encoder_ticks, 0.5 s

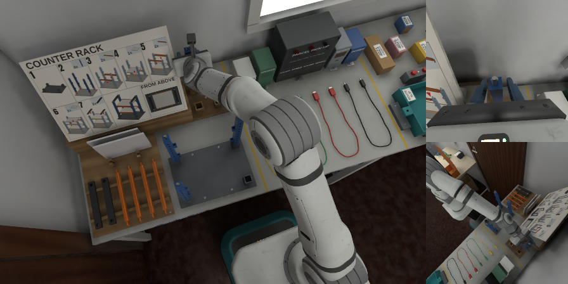R joints -13 40 96 60 -15 131, 794 116 1032, 80 -5 -60, -6 -100 0, 44. Torso joints 553. Camera 206 235 1894, 30 -10 -95, -35 -94 -1
1901,2501,3139,2733,1876,3537,44,553

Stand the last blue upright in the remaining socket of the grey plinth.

1901,2501,3140,2733,1876,3538,1,553
